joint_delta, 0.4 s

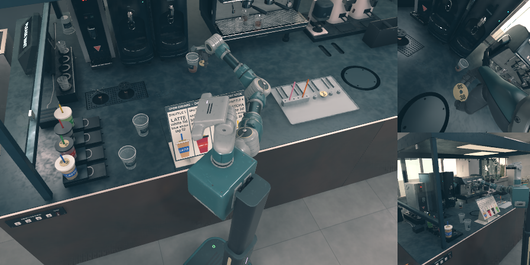R joints 76 65 -52 67 57 -75 26, 622 -551 336, 3 -1 -100, 87 -50 3, 43, tips 15 17 124, 24 74 125, 7 74 126, -10 41 61, -21 41 55. Torso joints 853. Base. Camera -327 520 1438, 44 -47 -77, -74 -68 0

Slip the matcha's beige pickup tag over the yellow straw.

R500501500500500500499485t500505500i500497500m500497499r500500501l500499501 B567566551
